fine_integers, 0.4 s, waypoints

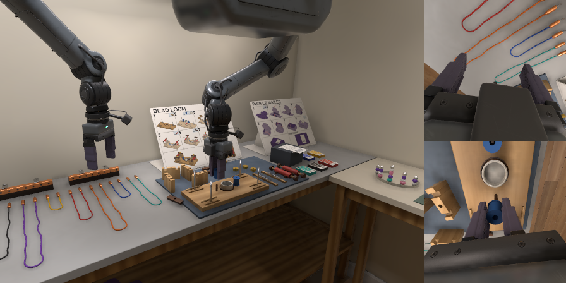R 233 -98 91, 0 0 -100, -99 -13 0, 25. L 390 240 160, 0 0 -100, 72 -70 0, 94. Base. Camera -459 417 457, 78 -56 -28, -57 -82 2
23276,-9754,9060,-23563,20771,52,2527,38971,23977,15981,28921,12246,48,9400,0,0,0

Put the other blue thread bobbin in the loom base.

23183,-9657,7497,-23562,20753,63,2155,38968,23943,15972,28912,12240,44,9400,-11,1,0
